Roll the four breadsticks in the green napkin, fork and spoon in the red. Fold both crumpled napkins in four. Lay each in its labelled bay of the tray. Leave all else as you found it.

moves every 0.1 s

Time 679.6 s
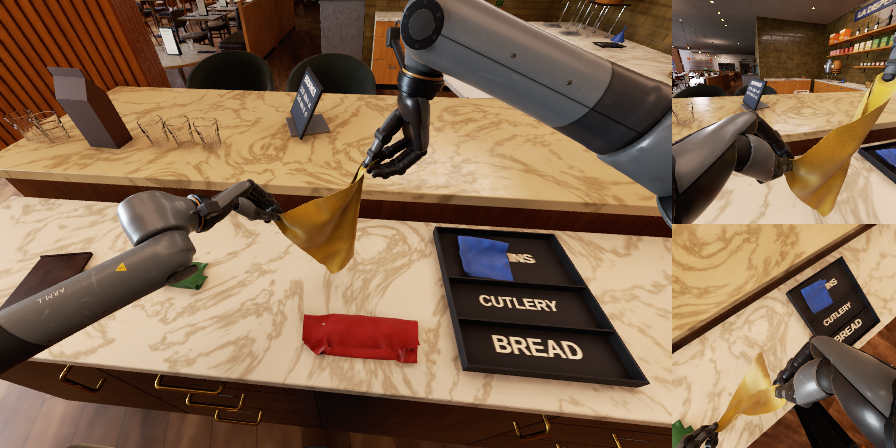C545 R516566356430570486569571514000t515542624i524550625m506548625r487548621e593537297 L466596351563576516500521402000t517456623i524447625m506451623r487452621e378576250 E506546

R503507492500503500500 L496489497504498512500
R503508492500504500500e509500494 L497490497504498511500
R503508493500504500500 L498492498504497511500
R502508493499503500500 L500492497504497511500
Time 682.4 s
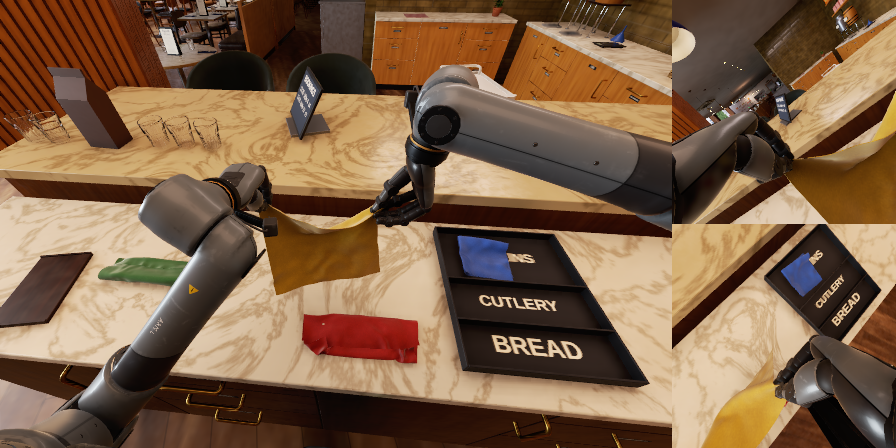C545 R520584346429570500570571500000t515542624i524550625m506548625r487548621e605544288 L464586348503592539493539408000t517455623i524447625m506451623r487452621e415614262 E506546

hold
hold
hold
hold
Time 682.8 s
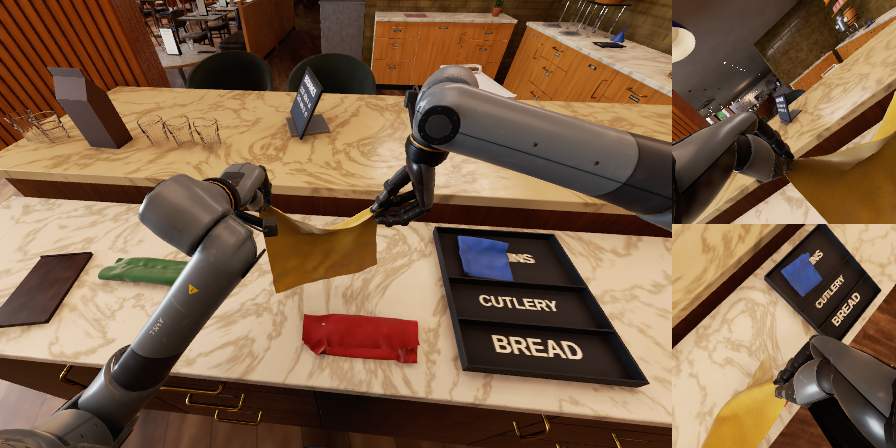C545 R520584346429570500570571500000t515542624i524550625m506548625r487548621e605544288 L464586348503592539493539408000t517455623i524447625m506451623r487452621e415614262 E506546

hold
hold
hold
hold
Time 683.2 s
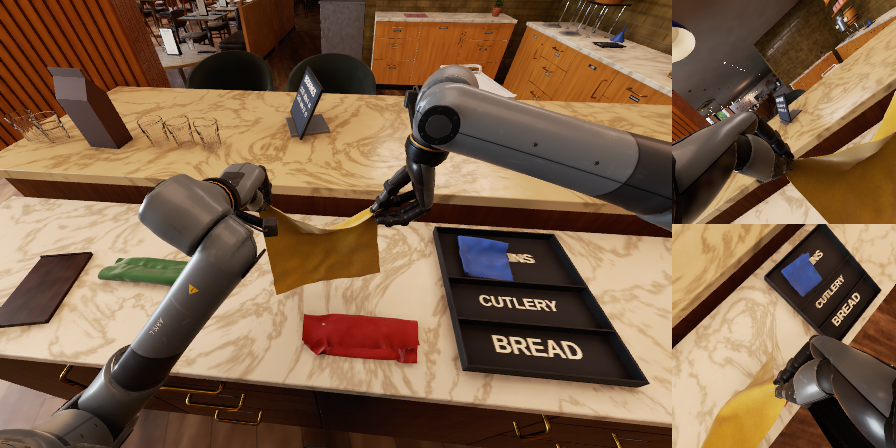C545 R520584346429570500570571500000t515542624i524550625m506548625r487548621e605544288 L464586348503592539493539408000t517455623i524447625m506451623r487452621e415614262 E506546

hold
hold
hold
hold
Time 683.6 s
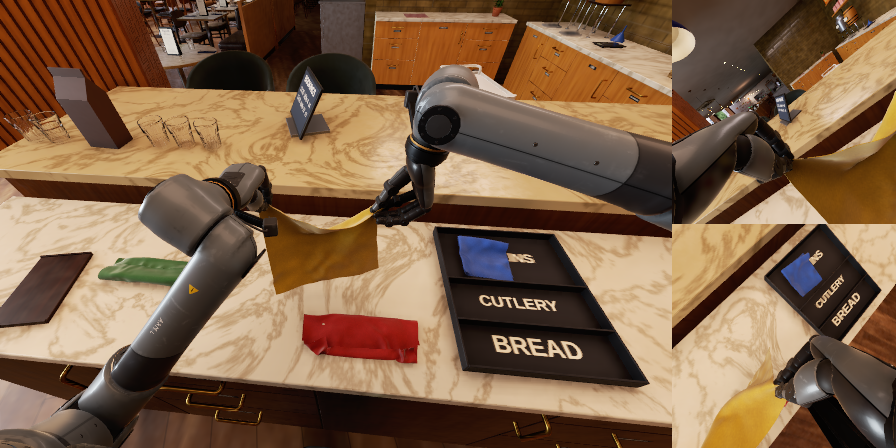C545 R520584346429570500570571500000t515542624i524550625m506548625r487548621e605544288 L464586348503592539493539408000t517455623i524447625m506451623r487452621e415614262 E506546

hold
hold
hold
R500501500499500500500 L499500500
R500502500498500500500 L499501500501501500500e503503495
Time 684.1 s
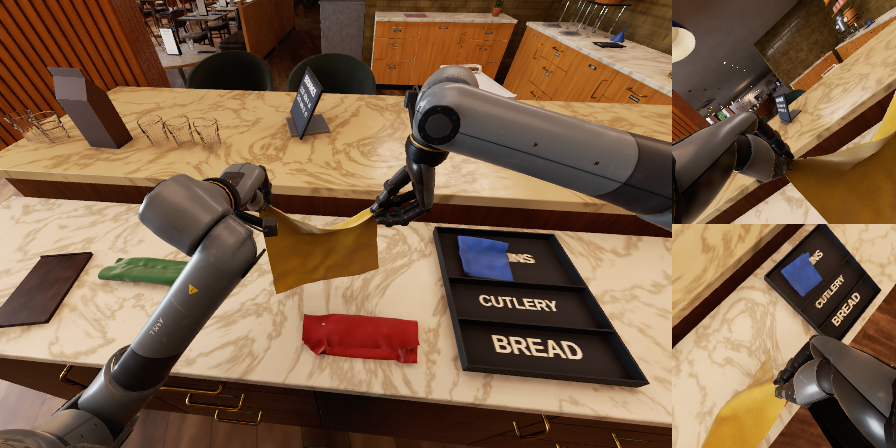C545 R520585346429570500570571499000t515542624i524550625m506548625r487548621e605544288 L464586348503592539493539408000t517455623i524447625m506451623r487452621e415614261 E506546

R500503499497500501500 L499502500502502500500e508507491
R500503499497501501500 L499502500502502500500e511509489
R500504499496501501500 L498501501502502500500e513509489
R500504499496500501500 L498502501503502500500e515509487
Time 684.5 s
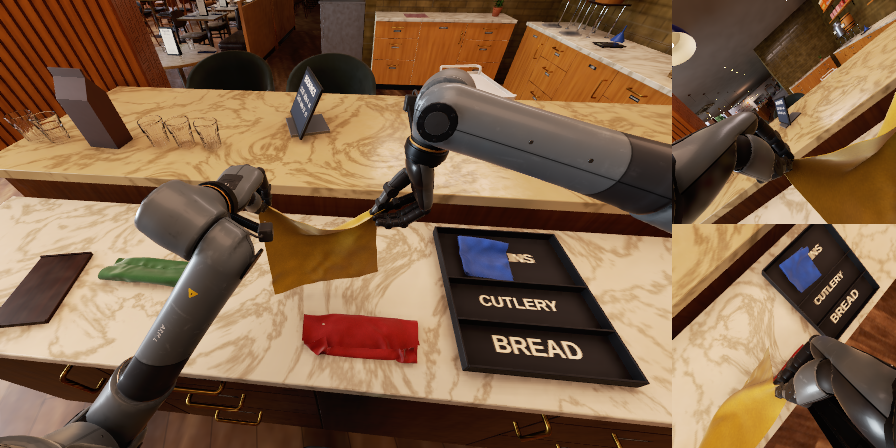C545 R520586346428569497569572495000t516542624i524550625m506548625r487548621e604545289 L463586348504591541491542410000t517455623i524447625m506451623r487452621e420617257 E506546

R500505499496500501500 L498503501503503499500e516509486
R500505498495500502500 L498503501503503499500e516509487
R500505498495500502500 L498502500503503500500e517508488
R500504499496500501500 L498502500503502500500e518507488
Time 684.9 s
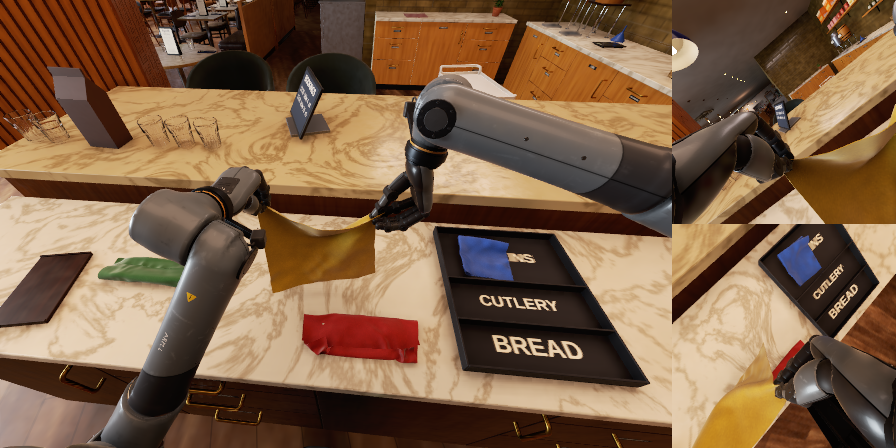C545 R520588345426567492567573491000t516542624i524550625m506547625r487548621e604546290 L463587349507589545487546412000t517455623i524447625m506451623r487452621e427621252 E506546

R501504499496500501500 L498502501503502500500e519505488
R500505499495500501500 L498503501502502500500e519505489
R500505499495501501500 L498503501502503500500e520504489
R500505499496501501500 L497503501503503500500e520504489
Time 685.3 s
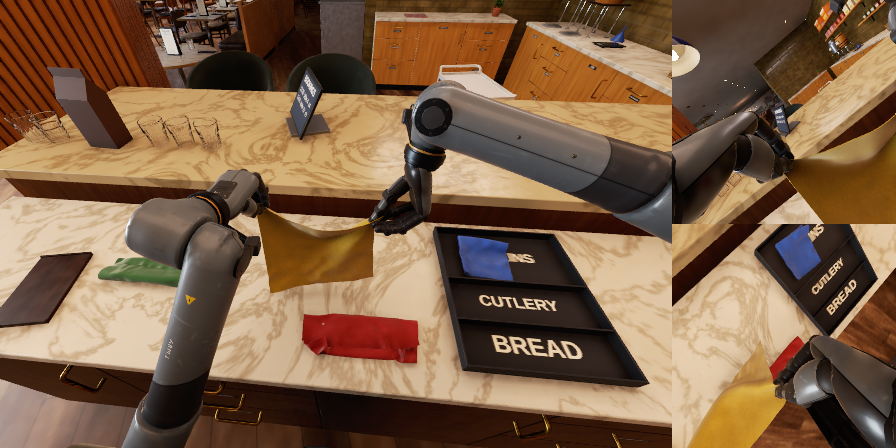C545 R520590345425565488566573485000t516542624i524550625m506547625r487548621e603547291 L462589349509587548484549414000t517455623i524447625m506451623r487452621e435623247 E506546

R500504498496500501500 L498503500503502500500e518503490
R500504498496500501500 L498502500502502499500e516502493
R500503499497500501500 L498501500e513501495
L499501500501501500500e510501496
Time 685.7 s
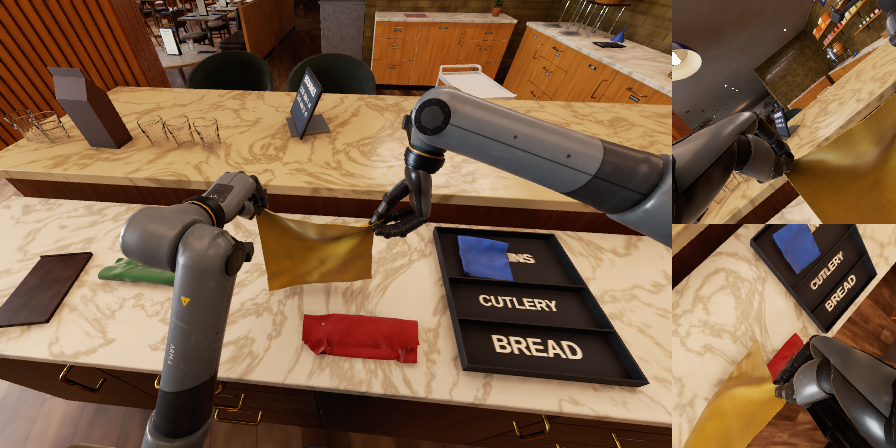C545 R520592344424563485565574482000t516542624i524550625m506547625r487548621e602548291 L461589349511586551482552416000t517455623i524447625m506451623r487452621e442624244 E506546

R500501500499500500500 Le505500498
hold
hold
L500500500
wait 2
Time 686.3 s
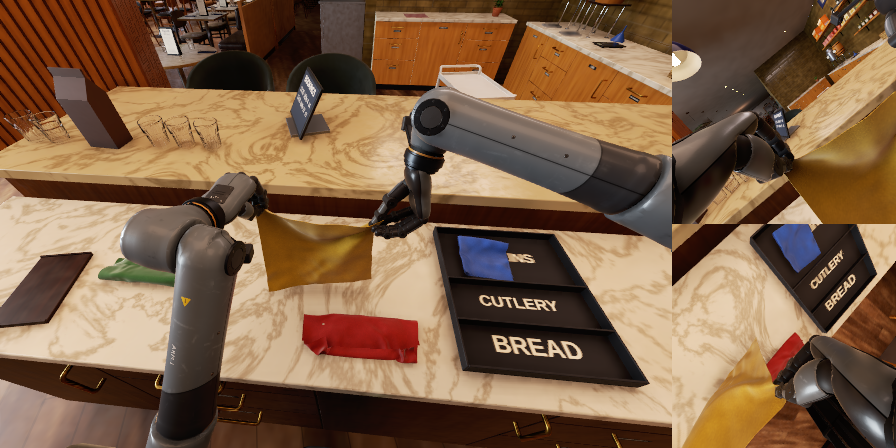C545 R520592344424563484565573481000t516542624i524550625m506547625r487548621e602548291 L461590350511585551482552417000t517455623i524447625m506451623r487452621e443624243 E506546

hold
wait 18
R500501499 Le496500500
R499502498 L500500501e491500501
R499504498 L500501502e488500501
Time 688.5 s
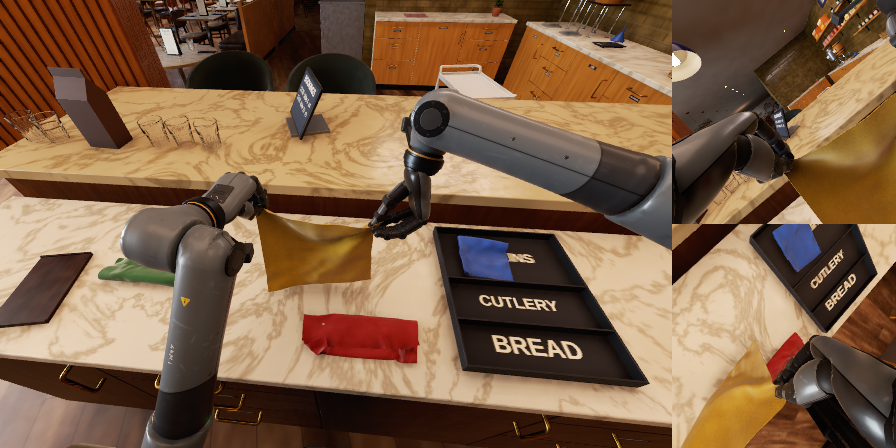C545 R520592343424563484565573481000t516542624i524550625m506547625r487548621e602549291 L461590350511585551482552417000t517455623i524447625m506451623r487452621e442624244 E506546

R499505498 L500502503e488499501
R499507498 L501503504e488499500
R500508498 L501504505e488499501
R500508499 L501505505e489499501
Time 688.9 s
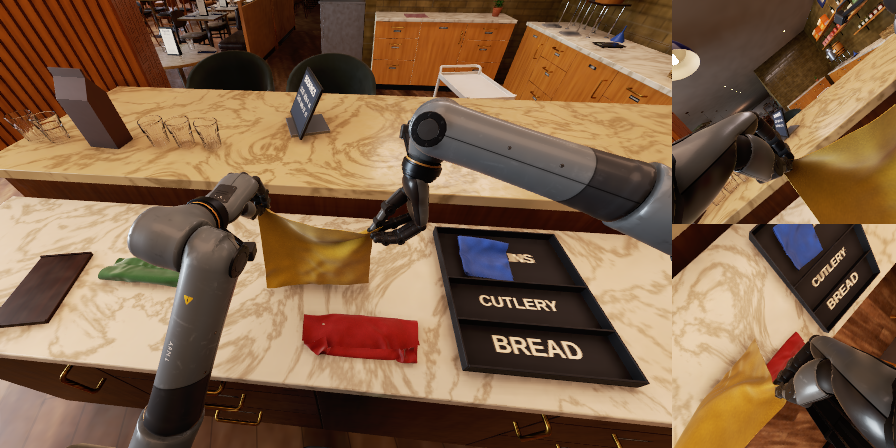C545 R520596343424563484565573481000t516542624i524550625m506547625r487548621e603550291 L461591352511585551482552417000t517455623i524447625m506451623r487452621e436623244 E506546

R499508499 L500505506e489499501
R499509500 L500506507e489498501
R500510500 L500507508e490498501
R501511503 L501509509e493499501
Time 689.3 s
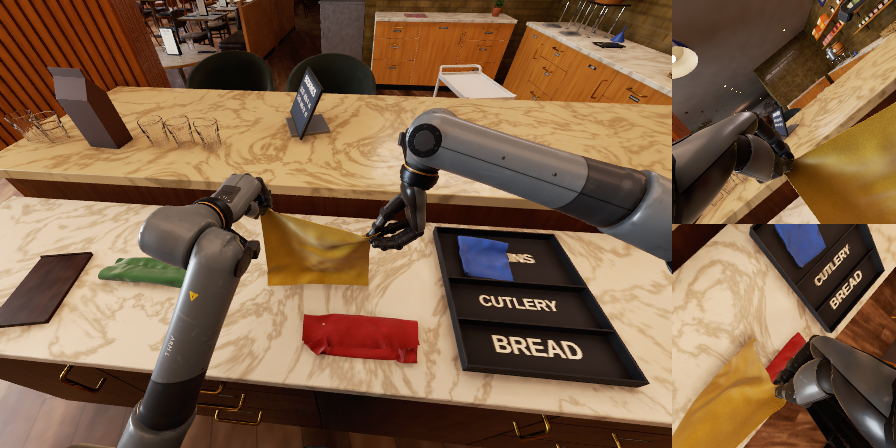C545 R519599343424563484565573481000t516542624i524550625m506547625r487548621e603551291 L461594354511585551482552417000t517455623i524447625m506451623r487452621e432623245 E506546

R501513507501500500500 L501510511501501500500e491498502
R501514512502500500500 L501512513e492498503
R501514515503500500500 L501514515
R501514518504500500500 L501516516
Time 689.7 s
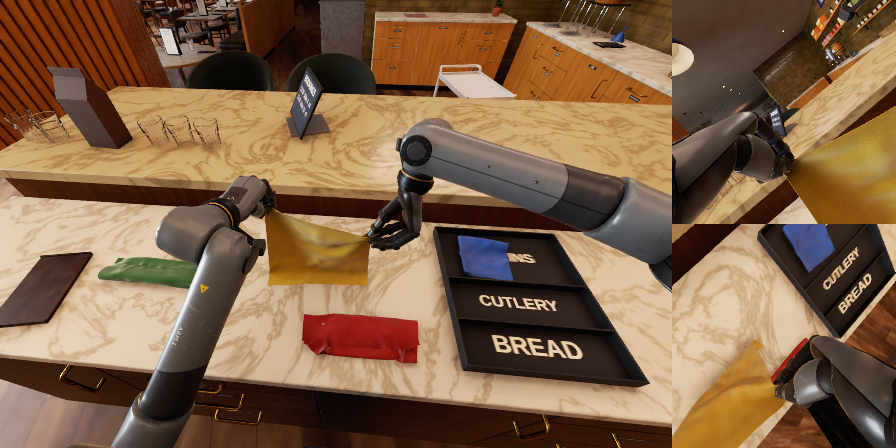C545 R520605347424564485565574483000t516542624i524550625m506547625r487548621e601554292 L462599360512585551481553417000t517455623i524447625m506451623r487452621e429622246 E506546

R502515521504500500500 L501517516
R502516522504500500500 L501517517
R502516522504501499500 L502517517
R502515521505501499500 L502517516
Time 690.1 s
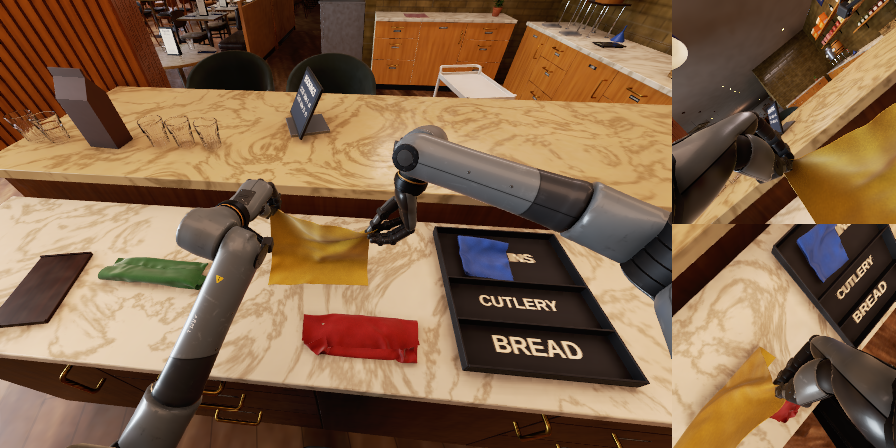C545 R520613358425565490566574488000t516542624i524550625m506547625r487548621e597557294 L462607368512585551481553417000t517455623i524447625m506451623r487452621e431622248 E506546

R501514519505500500500 L501516515
R502513517504500500500 L501514514
R501512515503501500500 L501513513
R502512515503501499500 L501513512
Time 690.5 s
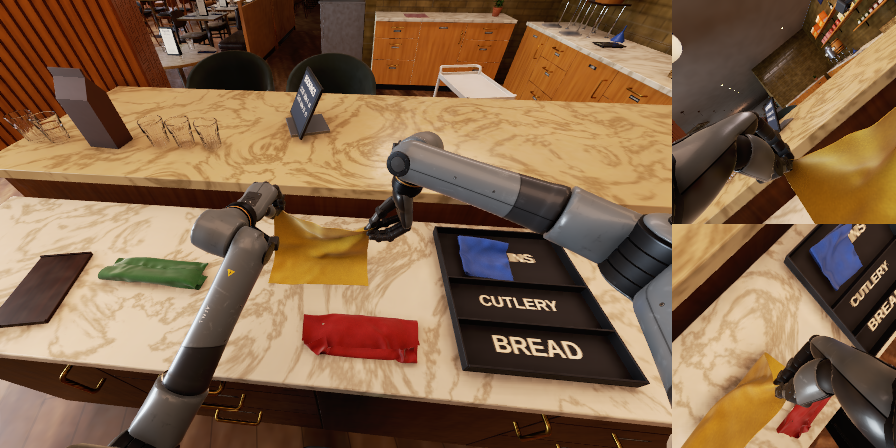C545 R521618366425565493566575492000t516542624i524550625m506548625r487548621e593560296 L463614374512585551481553417000t517455623i524447625m506451623r487452621e432622251 E506546

R501512514503500499500 L501512512
R501511514503500500500 L501512512
R501511514503501500500 L501512512
R501511514503501500500e492501504 L501512512
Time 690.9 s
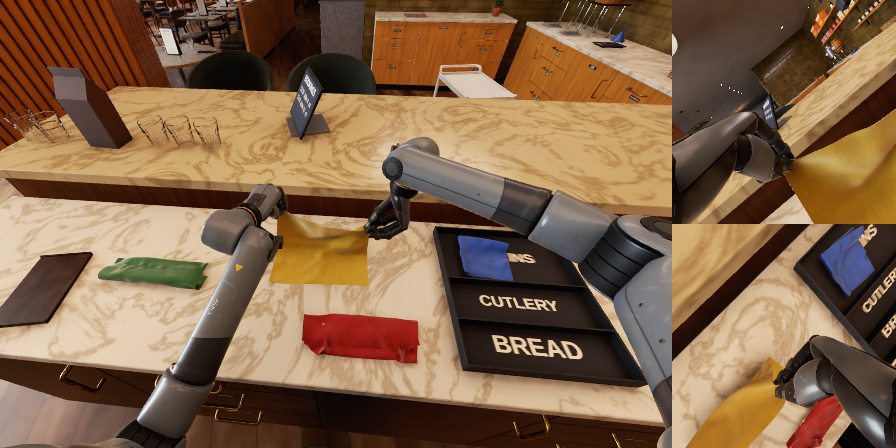C545 R521624372425566496566575495000t515542624i524550625m506548625r487548621e589562298 L463619380512585551481553417000t517455623i524447625m506451623r487452621e433622254 E506546

R501510513503500500500 L501512512
R501510513503500500500 L501511512
R501511512503500499500 L501511511e497498508
R501510511 L501510510e496498507
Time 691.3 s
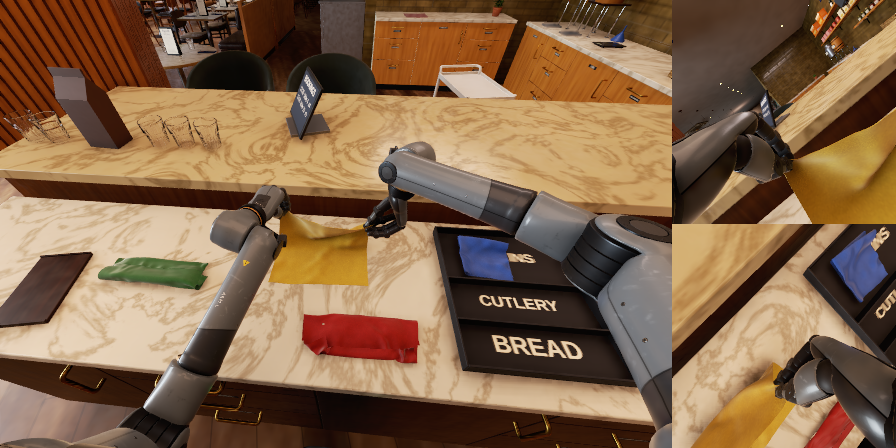C545 R522628378425566498566575498000t515542624i524550625m506548625r487548621e585563300 L464624385512585551481553417000t517455623i524447625m506451623r487452621e433621257 E506546

R501508510502500500500 L500509508e499498506
R501506508502500500500 L500507506
R501504505 L501504504
R500502502501501500500 L501502502
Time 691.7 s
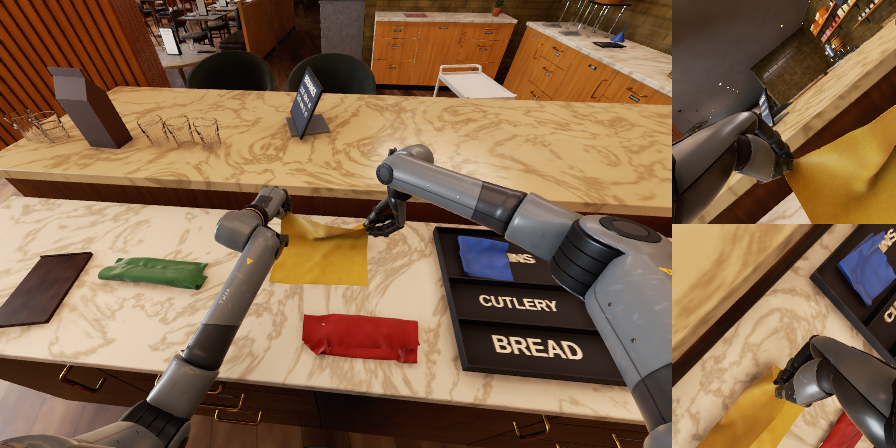C545 R522631381425566500566575499000t515542624i524550625m506548625r487548621e582565301 L464627387512585551481553417000t517455623i524447625m506451623r487452621e433621259 E506546

R500500500
hold
L500499500
hold
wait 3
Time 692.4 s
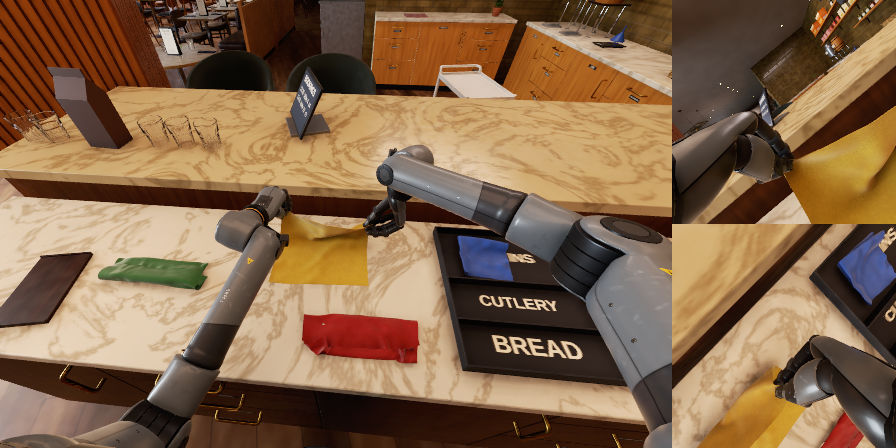C545 R522631381425566500566575499000t515542624i524550625m506548625r487548621e582565300 L464627388512585551481553417000t517455623i524447625m506451623r487452621e433621259 E506546

R499500498 L499500497
R499501496 L498501494
R498503493 L498503490
R497504491 L497505487
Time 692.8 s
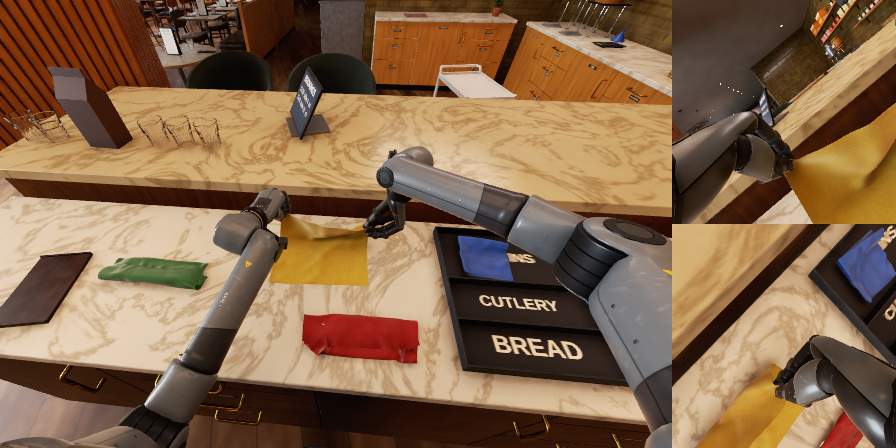C545 R522631379425566500566575499000t515542624i524550625m506548625r487548621e584565300 L463628385512585551481553417000t517455623i524447625m506451623r487452621e433621257 E506546

R497505489 L497506485
R497506488 L496507484
R497507488 L497507485
R497506489 L497508485
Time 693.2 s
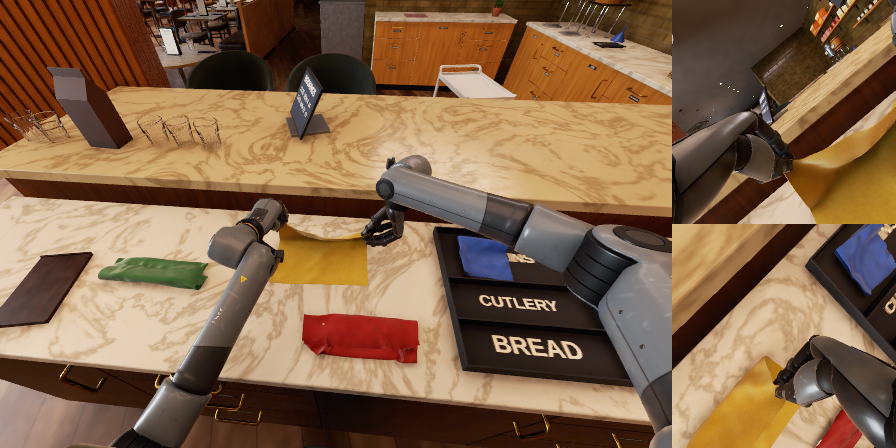C545 R520634375425566500566575499000t515542624i524550625m506548625r487548621e587567298 L462631379512585552481553417000t517455623i524447625m506451623r487452621e432622250 E506546

R496506489 L497509485
R497508488 L496510484
R497509487 L497510484
R497508487 L497512483502499500500
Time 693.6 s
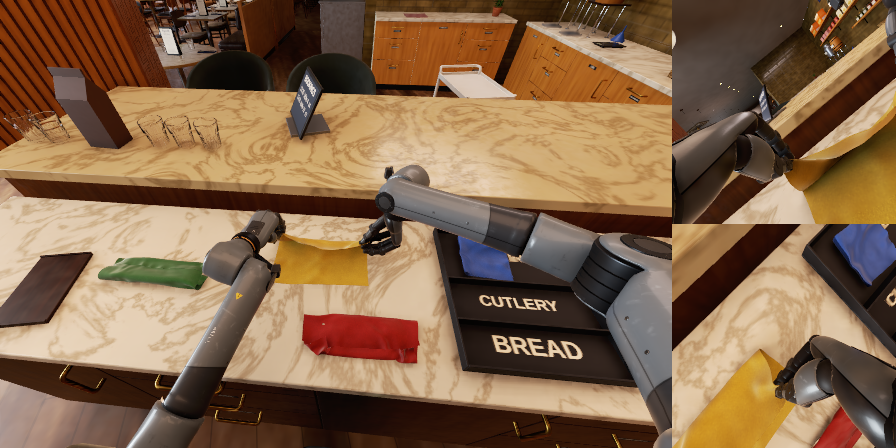C545 R519637370425566500566575499000t515542624i524550625m506548625r487548621e589568296 L460635372512585552481553417000t517455623i524447625m506451623r487452621e431623242 E506546

R497509487 L497513483503499499500e500500477
R497510487 L496514483504499499500e495499478
R497510487 L496515484504499499500e496498479
R497510488 L497515485504499499500e500498480
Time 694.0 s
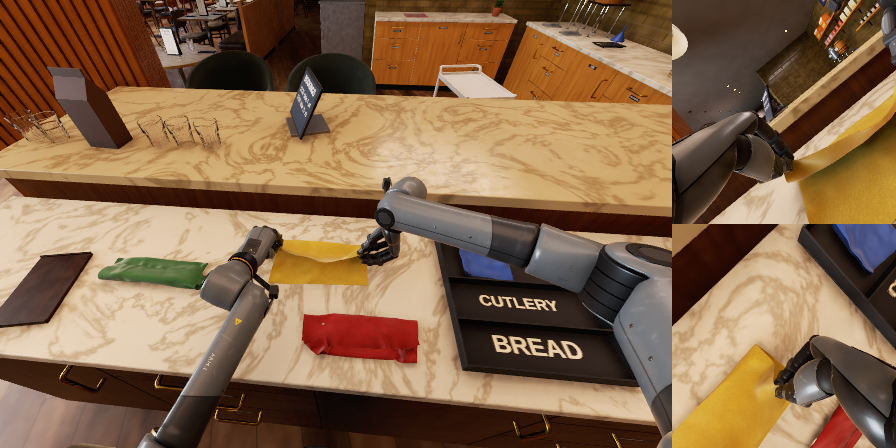C545 R518641364425567500567575499000t515542624i524550625m506548625r487548621e592570294 L459640365512582556484557420000t517455623i524447625m506451623r487452621e431622232 E506546

R497509490 L498513487504499499500e506499482
R498508491 L498513489503499500500
R499508492 L498511490503499500500
R499507492 L499510491
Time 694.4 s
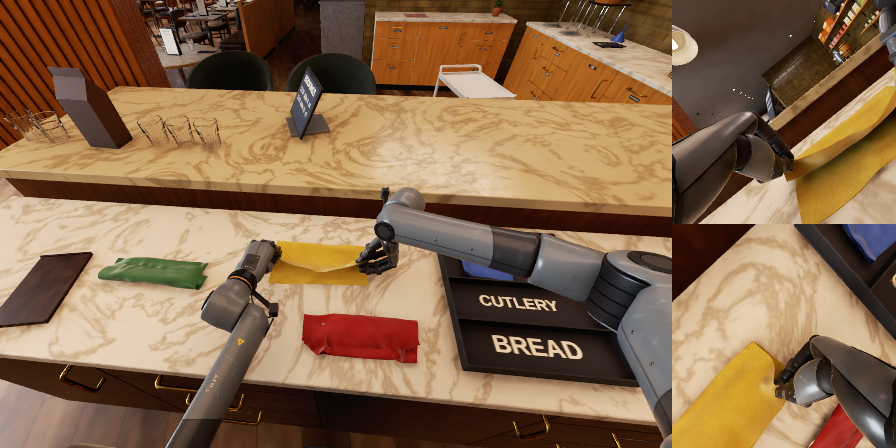C545 R517645360425567500567575499000t515542624i524550625m506548625r487548621e593572293 L458646360511579561485562423000t517455623i524447625m506451623r487452621e435622225 E506546

R498507493 L499509492502500500500
R499506494e502500499 L498509492502499499500
R499506494e502499499 L498509492502499499500
R499506495 L499507494502500500500
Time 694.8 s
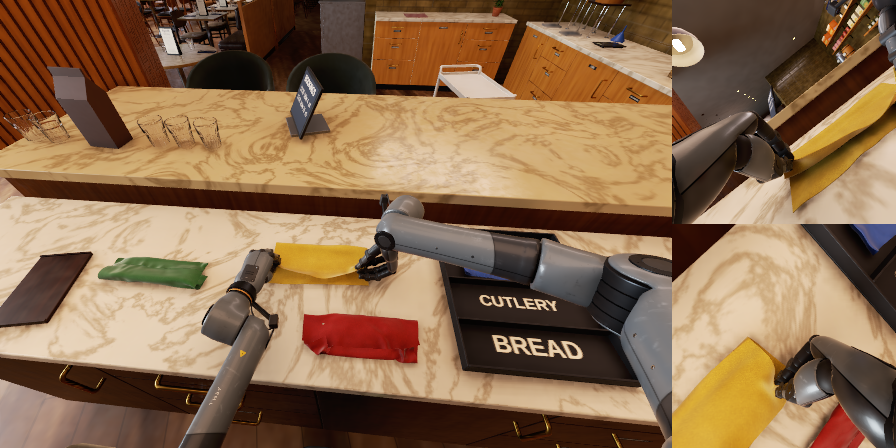C545 R517648357425567500567575499000t515542624i524550625m506548625r487548621e594573292 L458649357512577563487564424000t517455623i524447625m506451623r487452621e438622221 E506546

R499505496 L499506495502500500500
R499504497 L499506496
R500504498 L500505498501499500500
R500503498 L500503499
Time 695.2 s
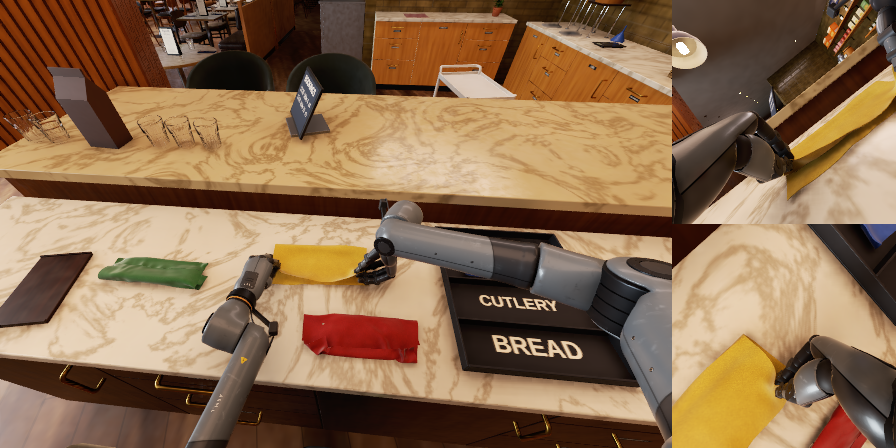C545 R516650356425566500566575499000t515542624i524550625m506548625r487548621e594574292 L457652355511575565487566426000t517455623i524447625m506451623r487452621e441622219 E506546

hold
hold
hold
L500500499
hold
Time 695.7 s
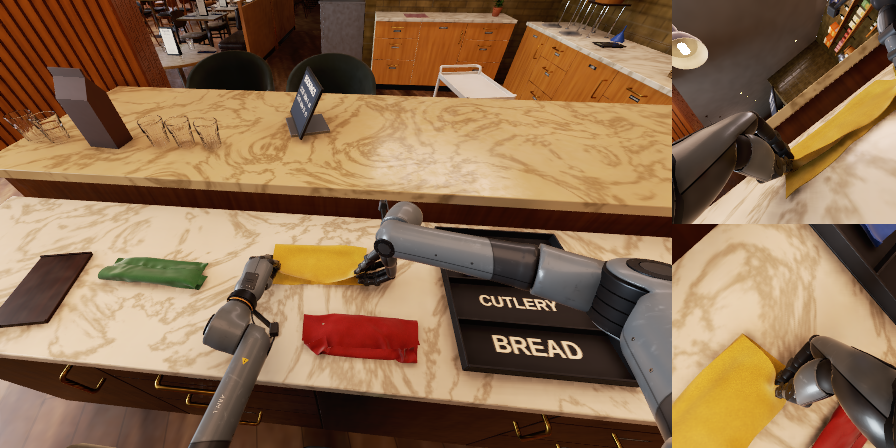C545 R516650356425567500567575499000t515542624i524550625m506548625r487548621e594574291 L457652355511575565487566426000t517455623i524447625m506451623r487452621e441621219 E506546

R500501500 L500501498
R500501499 L499501498
R500501499 L499501498
R500501499 L499501498
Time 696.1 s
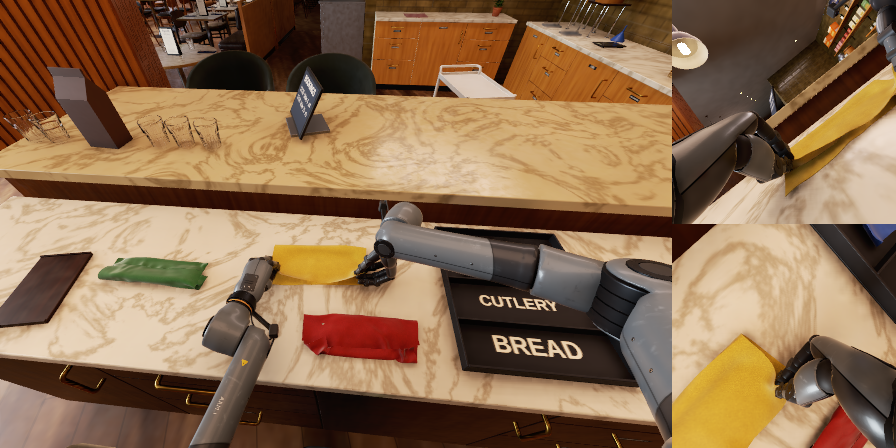C545 R516651355425566500566575499000t515542624i524550625m506548625r487548621e594574291 L457653354511575565487566426000t517455623i524447625m506451623r487452621e441621218 E506546

R500501499 L499501498
R500501499
L500500499
hold
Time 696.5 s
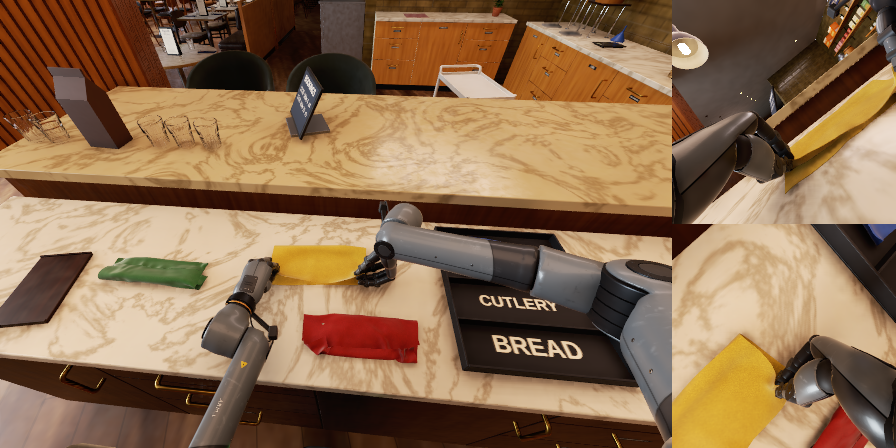C545 R516651355425567500567575499000t515542624i524550625m506548625r487548621e594574291 L457653353511575565487566426000t517455623i524447625m506451623r487452621e441621218 E506546

L500500500
hold
Rt505530486
Rt504521491i499492497m500498498r500504501 Lt502483492i499510495m500501499r500496500
Rt502503497i500503499m500507499r499511501 Lt501500498i500499499m500492501r499490501
Rt501490499i501511500m500514499r499514500 Lt500513500i501491500m500488501r499487500
Rt501487500i501513499m500514499r499511500 Lt500515501i501490500m500487501r499491499
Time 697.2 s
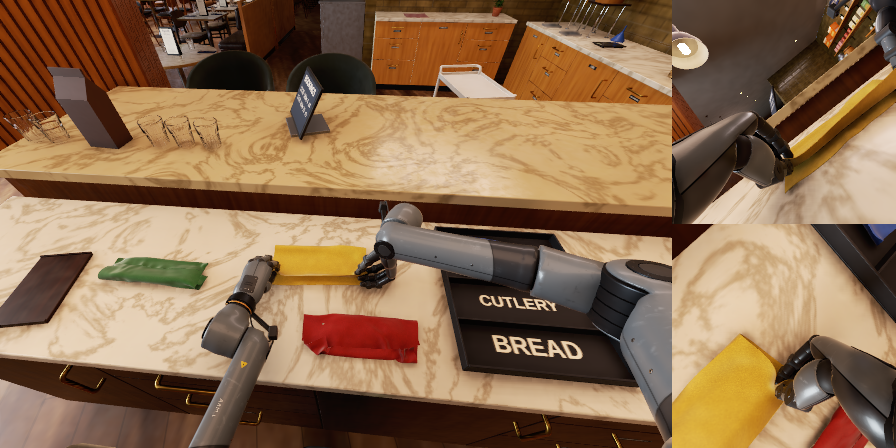C545 R516651355425567500566575499002t516539622i524557625m506557624r486559621e594574291 L457653353511575565487566426003t517461622i524442624m506442624r486442621e441621218 E506546

Rt501486501i501512499m500512500 Lt500515501i501491500r499493499
Rt500494501i500505500m500506501r500503500 Lt500506501i500496501m500496501
Rm500505502 Lt500501500i500499500
Rt500501500i500498500m500505502 Lt500500501i500501500m500501500
Rm500505502
Ri500499500
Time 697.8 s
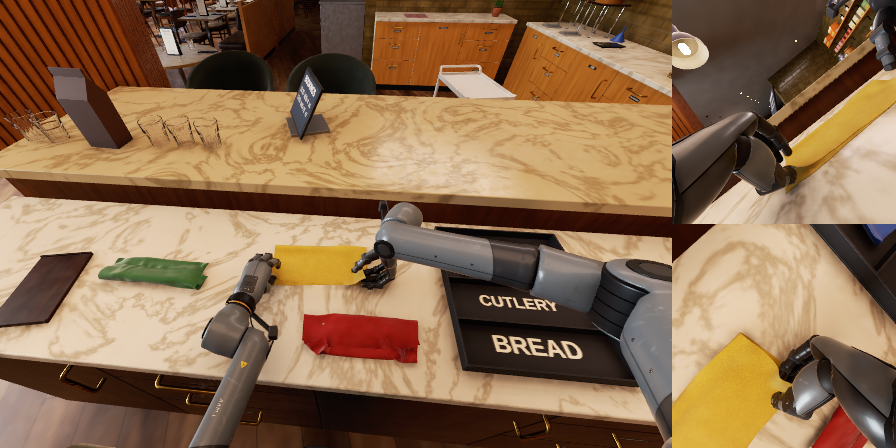C545 R516651355425567500567575499016t517530623i525563624m506562624r486564621e594574292 L457653354511575565487566426015t517469624i525437625m506437624r486437621e441621218 E506546

Rm500505502
Rm500505502 Lt499501500
hold
Rm500505502 Lt499502500
L500501501
hold
Rm500506501
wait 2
R502502499m500506502 L500501500
R504502498 L499501498t500503501
R506502497 L498501497
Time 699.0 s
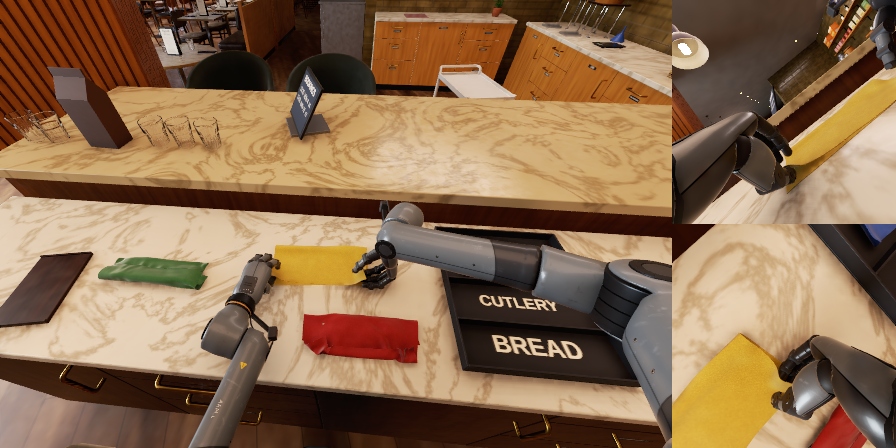C545 R517651355425567500567575499017t517530623i525563624m506563625r486564621e595574291 L456653353511575565487566426015t517468623i525437625m506437624r486437621e441621218 E506546

R507502497 L496501495
R508502496 L495501494
R508502496 L494501494
R509502496 L494500495t499504500
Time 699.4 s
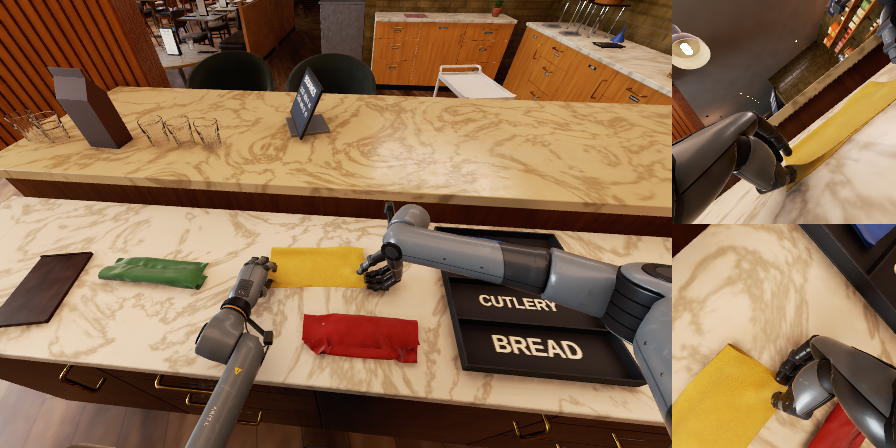C545 R520651354425567501567575499017t517530623i525563624m506563625r486564621e597573290 L454653351511575565487566426015t517468624i525437625m506437624r486437621e440620216 E506546

R509502497 L494500496
R510501497 L494500496t499504500
R511501497 L494500496t499504501
R511500498 L493498496499500500500
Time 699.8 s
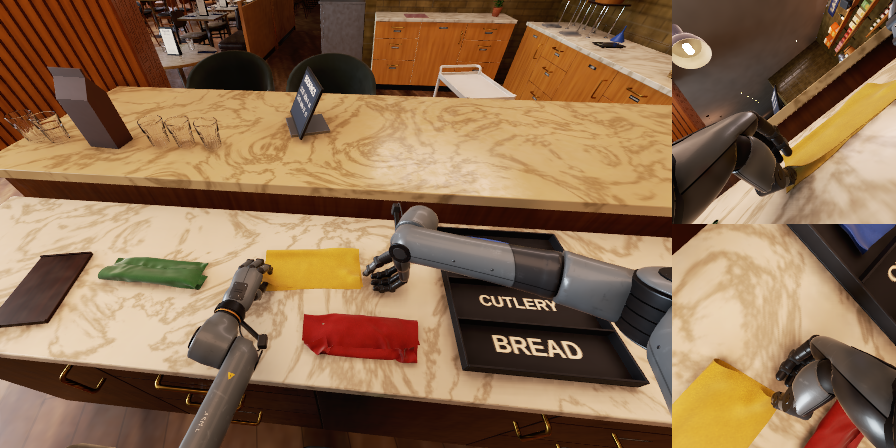C545 R524651353425567500567575499017t517530623i525563624m506564625r486564621e600573288 L452653349511575565487566426017t517470623i525437625m506437624r486437621e438619214 E506546

R510498498 L493496496498500500500t499503501
R510496498m500504501 L492495497496500501500
R511495498m500502500 L492494498495500501500t500498500
R511494499m500497499 L493492498495500501500
